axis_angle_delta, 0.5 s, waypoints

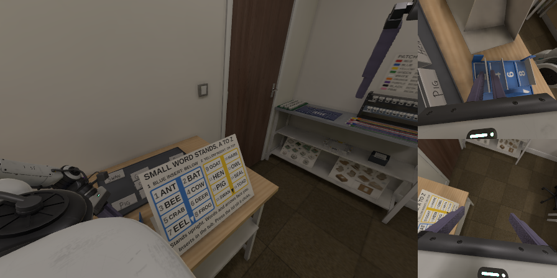R 562 35 521, 40 6 -91, 14 -99 0, 128. L 114 507 34, 34 -49 -81, -34 -86 38, 19. Base. Camera 129 68 586, 57 66 -50, 75 -66 0

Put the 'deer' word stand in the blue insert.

right position: 0.0 -0.1 0.0
left position: -0.9 1.3 2.0; rotation: -0.39 0.91 -0.14 0.1; gripper: 2.4
base: -0.1 0.0 0.0
